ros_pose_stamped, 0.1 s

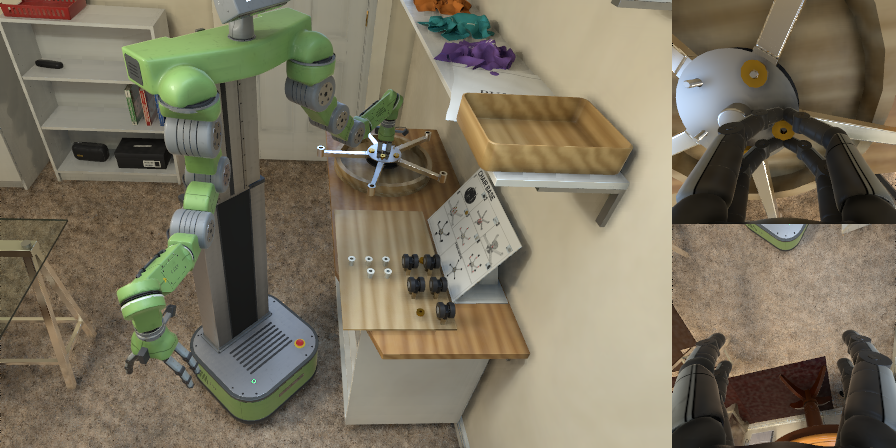R 325 -510 976, 0 0 -100, 86 52 0, 126, tips 18 -74 147, 18 74 147, -18 74 147, -18 -74 147. L 10 736 880, 0 0 -100, 59 -81 0, 0, tips 18 5 147, 18 -7 147, -18 -7 146, -18 6 146. Base. Camera 985 -735 1978, -48 59 -65, 73 68 7
right_pose: {position: {x: 0.3251, y: -0.5103, z: 0.9756}, orientation: {x: -0.491, y: -0.871, z: 0.001, w: 0.000}}
right_gripper: {position: 0.1261}
right_thumb: {thumb_x: 0.0184, thumb_y: -0.0738, thumb_z: 0.1467}
right_index: {index_x: 0.0184, index_y: 0.0737, index_z: 0.1467}
right_middle: {middle_x: -0.0184, middle_y: 0.0737, middle_z: 0.1467}
right_ring: {ring_x: -0.0184, ring_y: -0.0737, ring_z: 0.1467}
left_pose: {position: {x: 0.0097, y: 0.7363, z: 0.8801}, orientation: {x: 0.950, y: 0.311, z: -0.001, w: 0.002}}
left_gripper: {position: 0.0000}
left_thumb: {thumb_x: 0.0185, thumb_y: 0.0047, thumb_z: 0.1469}
left_index: {index_x: 0.0184, index_y: -0.0074, index_z: 0.1468}
left_middle: {middle_x: -0.0184, middle_y: -0.0067, middle_z: 0.1463}
left_ring: {ring_x: -0.0184, ring_y: 0.0061, ring_z: 0.1462}
base: {forward: 0.0000, left: 0.0000, turn_left: 0.000}

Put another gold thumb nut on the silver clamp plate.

right_pose: {position: {x: 0.3251, y: -0.5102, z: 0.9757}, orientation: {x: -0.491, y: -0.871, z: 0.000, w: 0.000}}
left_pose: {position: {x: 0.0091, y: 0.7362, z: 0.8773}, orientation: {x: 0.951, y: 0.311, z: -0.001, w: 0.002}}
left_thumb: {thumb_x: 0.0185, thumb_y: -0.0023, thumb_z: 0.1439}
left_index: {index_x: 0.0184, index_y: 0.0026, index_z: 0.1428}
left_middle: {middle_x: -0.0184, middle_y: 0.0013, middle_z: 0.1433}
left_ring: {ring_x: -0.0184, ring_y: -0.0019, ring_z: 0.1432}
